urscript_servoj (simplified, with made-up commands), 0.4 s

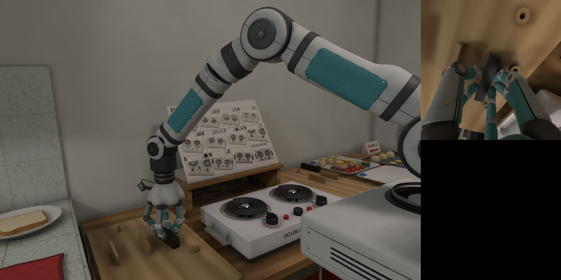R joints -30 48 85 0 46 145, 591 303 43, 0 0 -100, -43 -90 0, 28, tips 0 -33 147, 18 -3 148, 9 12 147, -9 15 148, -31 -12 147. Torso joints 694. Base. Camera -159 554 446, 87 -47 -18, -48 -87 -5
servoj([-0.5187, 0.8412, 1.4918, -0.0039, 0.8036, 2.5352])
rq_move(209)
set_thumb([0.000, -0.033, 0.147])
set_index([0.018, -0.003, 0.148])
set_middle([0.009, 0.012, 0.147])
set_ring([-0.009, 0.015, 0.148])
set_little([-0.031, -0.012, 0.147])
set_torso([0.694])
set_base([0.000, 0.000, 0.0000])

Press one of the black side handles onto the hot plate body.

servoj([-0.5187, 0.8421, 1.4909, -0.0037, 0.8039, 2.5353])
rq_move(242)
set_thumb([0.000, -0.033, 0.146])
set_index([0.005, -0.002, 0.148])
set_middle([0.003, 0.005, 0.146])
set_ring([-0.002, 0.003, 0.148])
set_little([-0.029, -0.010, 0.147])
set_base([0.000, 0.000, 0.0001])
